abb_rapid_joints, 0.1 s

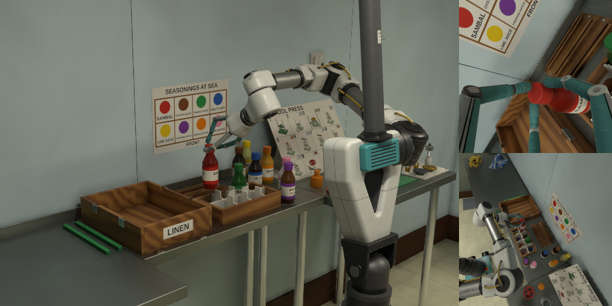R joints 119 17 -86 114 -123 93 91, 599 86 1062, 82 6 -57, -57 -4 -82, 25, tips 0 -13 199, 19 9 201, -21 10 201. Torso joints 246. Base. Camera -880 1229 1555, 74 -61 -27, -64 -77 1
MoveAbsJ [118.6,16.7,-86.4,113.5,-123.0,93.1,91.2], vmax, fine, tool0;
g_MoveTo 25.1;
Set_thumb [0.0,-13.3,199.3];
Set_index [18.9,8.9,201.2];
Set_middle [-20.6,9.6,201.3];
Set_torso [245.9];
Set_base [0.0,0.0,0.0];

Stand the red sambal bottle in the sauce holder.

MoveAbsJ [116.9,16.6,-87.8,114.9,-125.5,92.8,93.2], vmax, fine, tool0;
g_MoveTo 10.2;
Set_thumb [0.0,-13.4,199.2];
Set_index [5.2,4.7,197.4];
Set_middle [-7.0,5.9,197.9];
